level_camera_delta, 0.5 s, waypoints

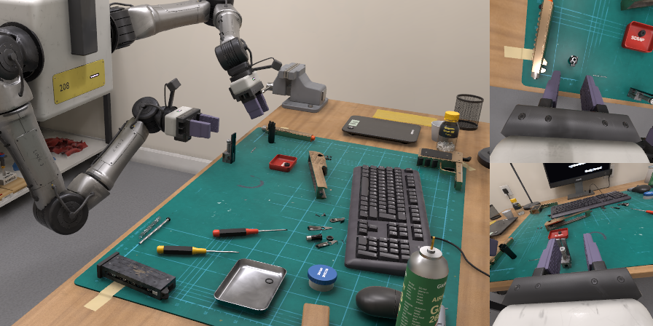R -65 460 1325, 93 2 -38, -38 0 -93, 40. L 62 467 1504, 47 86 -17, -34 0 -94, 36. Base. Camera 554, 2 38 92, 100 -5 0

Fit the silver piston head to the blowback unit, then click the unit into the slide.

R502572531499507499500 L500500500500500500500 B500501500
